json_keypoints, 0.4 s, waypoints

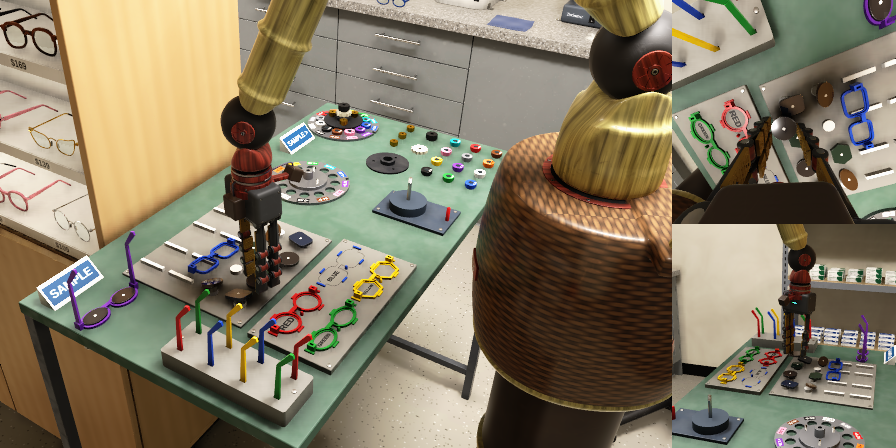R 571 30 48, -3 2 -100, 73 -69 -3, 40. Base. Camera 378 920 754, 6 -83 -55, -100 -9 3
{"arm": {"points": [573.6, 28.2, 168.3, 548.7, 51.1, 49.3, 592.4, 9.9, 47.4]}, "base": [0.0, 0.0, 0.000]}

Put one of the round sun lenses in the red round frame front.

{"arm": {"points": [525.8, 87.6, 165.8, 495.7, 104.5, 47.6, 543.5, 76.4, 44.4]}}
